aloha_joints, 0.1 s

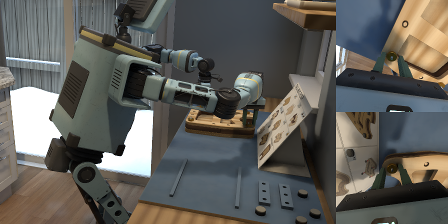R joints 97 37 -68 73 -105 99 146, 600 -293 85, 1 0 -100, -91 40 -1, 36. L joints 113 9 -95 70 93 -86 -147, 557 19 87, 0 0 -100, -47 -88 0, 35. Torso joints 451. Base. Camera -507 -1392 638, 49 81 -33, 86 -50 5
[1.966, 0.154, -1.654, 1.227, 1.617, -1.502, -2.565, 0.32, 1.700, 0.649, -1.191, 1.269, -1.828, 1.723, 2.549, 0.32, 0.451, 0.000, 0.000, 0.000]

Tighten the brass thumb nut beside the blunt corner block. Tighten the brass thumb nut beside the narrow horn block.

[1.973, 0.156, -1.673, 1.232, 1.627, -1.489, -2.065, 0.38, 1.712, 0.658, -1.219, 1.273, -1.806, 1.707, 2.064, 0.38, 0.451, 0.000, 0.000, 0.000]
